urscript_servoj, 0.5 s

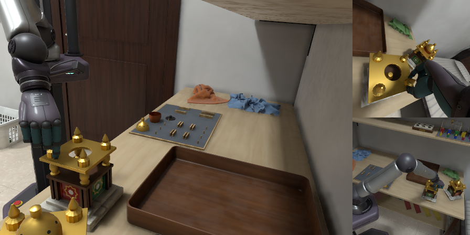R joints 25 51 26 83 -45 16 26, 693 -59 169, 0 0 -100, 100 0 0, 9, tips 10 30 125, 18 63 126, 6 45 69, -10 41 62, -22 41 56. Torso joints 735. Camera 1263 -113 472, -77 52 -37, 54 84 8
servoj([0.4409, 0.8816, 0.4598, 1.4546, -0.7839, 0.2844, 0.4479])
rq_move(230)
set_thumb([0.010, 0.030, 0.125])
set_index([0.018, 0.063, 0.126])
set_middle([0.006, 0.045, 0.069])
set_ring([-0.010, 0.041, 0.062])
set_little([-0.022, 0.041, 0.056])
set_torso([0.735])

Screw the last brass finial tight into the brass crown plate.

servoj([0.4400, 0.8811, 0.4584, 1.4549, -0.7840, 0.2856, 0.4489])
rq_move(211)
set_thumb([0.013, 0.025, 0.124])
set_index([0.017, 0.068, 0.126])
set_middle([0.006, 0.045, 0.068])
set_little([-0.021, 0.041, 0.055])
